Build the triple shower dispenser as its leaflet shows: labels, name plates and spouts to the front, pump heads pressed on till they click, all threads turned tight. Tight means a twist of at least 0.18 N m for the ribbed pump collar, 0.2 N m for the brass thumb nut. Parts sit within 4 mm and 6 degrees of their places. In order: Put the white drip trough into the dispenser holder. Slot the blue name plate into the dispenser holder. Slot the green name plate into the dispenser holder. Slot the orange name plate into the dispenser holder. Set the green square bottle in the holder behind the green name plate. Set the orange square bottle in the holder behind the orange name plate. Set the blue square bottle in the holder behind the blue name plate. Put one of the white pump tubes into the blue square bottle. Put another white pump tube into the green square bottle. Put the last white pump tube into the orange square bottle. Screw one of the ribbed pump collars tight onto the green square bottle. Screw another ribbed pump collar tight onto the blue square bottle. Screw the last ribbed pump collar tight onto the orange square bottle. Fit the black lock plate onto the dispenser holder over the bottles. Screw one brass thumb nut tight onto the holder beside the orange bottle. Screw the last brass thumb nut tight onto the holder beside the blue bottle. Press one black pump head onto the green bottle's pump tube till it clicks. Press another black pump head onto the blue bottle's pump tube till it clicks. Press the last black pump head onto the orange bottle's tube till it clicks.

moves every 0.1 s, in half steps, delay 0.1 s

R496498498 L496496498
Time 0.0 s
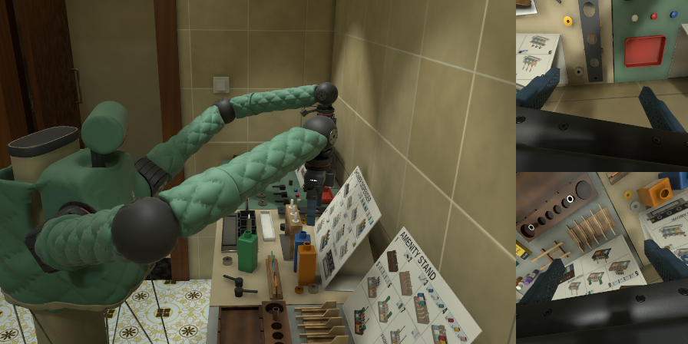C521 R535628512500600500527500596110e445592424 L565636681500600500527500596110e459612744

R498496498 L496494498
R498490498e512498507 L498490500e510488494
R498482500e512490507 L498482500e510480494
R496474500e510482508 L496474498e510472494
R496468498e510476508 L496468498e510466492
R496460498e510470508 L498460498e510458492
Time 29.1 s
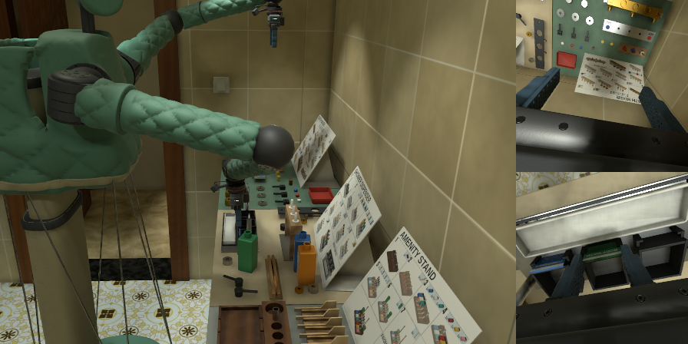C521 R481698636507600500497500600051e504586526 L516544765500600500496500600110e395520793

hold
R500500498502500500510
R500500498502500500507
hold
hold
R500496496
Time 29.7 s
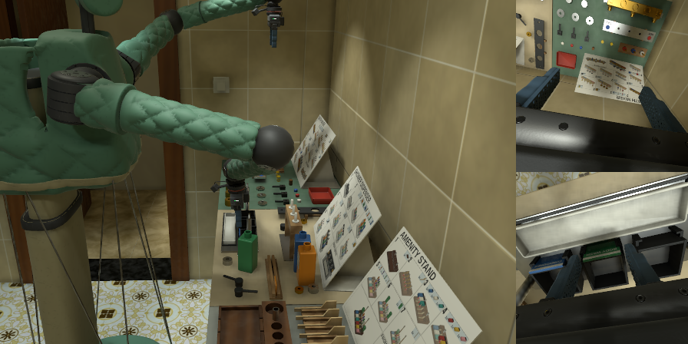C521 R481698637507600501497499600061e504586526 L516544765500600500496500600110e395520793

R504472494
R515446485
R542444458500500496500
R565458431500500494500
R578472412500500494500
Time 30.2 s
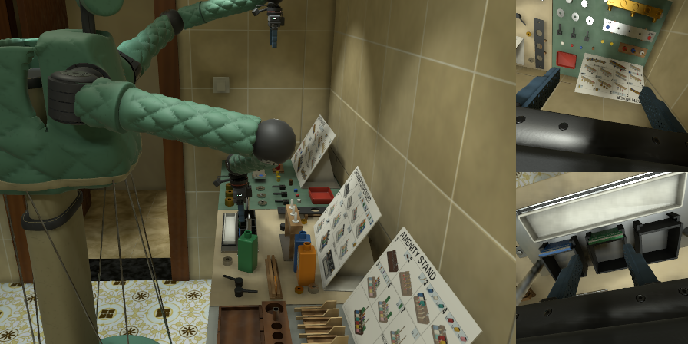C521 R484691634507600501497499600058e504580521 L516545766500600500497500600110e396520793

R577476400500500494500e482460413
R569480395500500494500e478460413
R565482389500500494500e472464407
R555484387500500494500e466474408
R549484384500500492500e462472410
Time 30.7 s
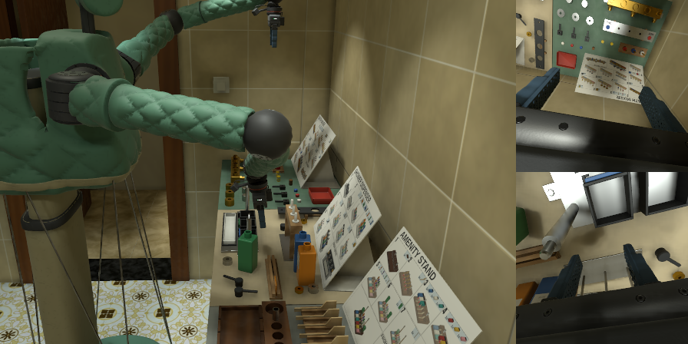C521 R503685611513599501497500600058e499569496 L516544765500600500497500600110e395520793

R538488378500500492500e456474408
R530488374500500494503e450478408
R520490373500500494500e444482409
R512492377500500494500e440486411
R504494374500500492500e432486407
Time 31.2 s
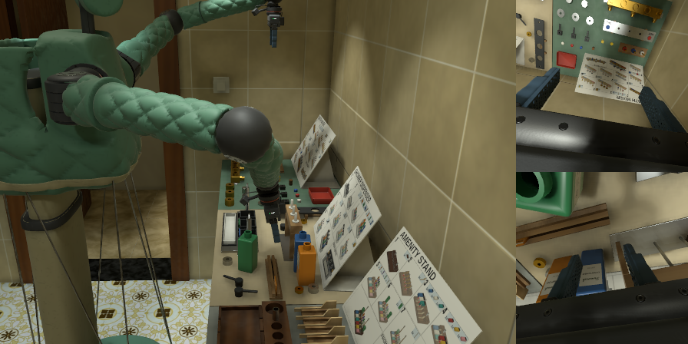C521 R515682577519598501497500600061e485562470 L516544765500600500496500600110e395521793

R494498376500500494500e426496411
R486500375500500494500e407520402
R479508387500500494500e401542407
R480524415e423556436
R486534449500500496500
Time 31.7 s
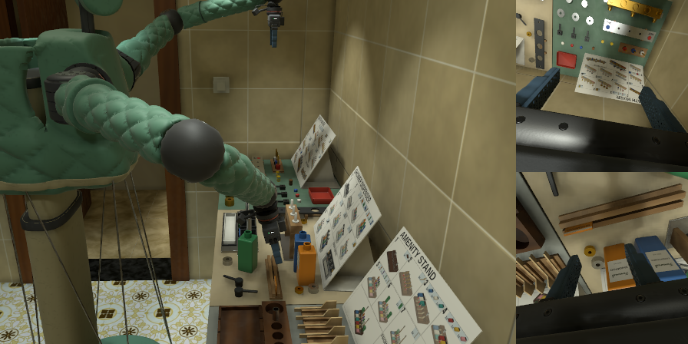C521 R514682545524597501496500600061e461564443 L516544765500600500497500600110e395520793

R493524478
hold
hold
hold
R498522500
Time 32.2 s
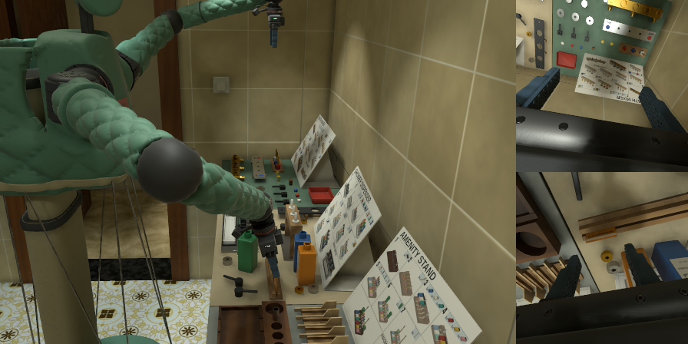C521 R512687539526597501496500600061e455569438 L516545765500600500497500600110e396521793

R498546498
R498554498500498500500
R498546498500498500460
R498528498500500500460
R498508500500500500460
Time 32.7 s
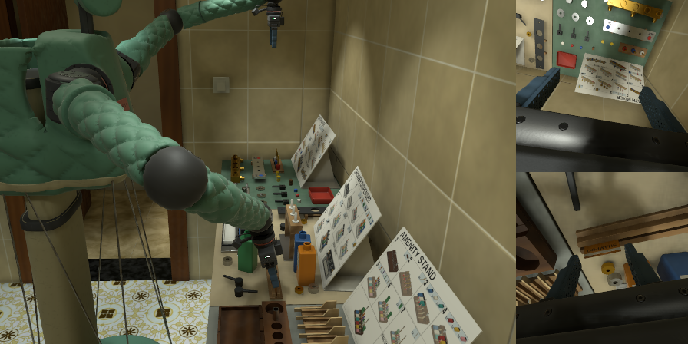C521 R512697539526597501496500600061e457575440 L516544765500600500497500600110e396521793

R498500500500500500490
R498496500500500500490
R498476500500500500490
R500456506
R505452530e527480521
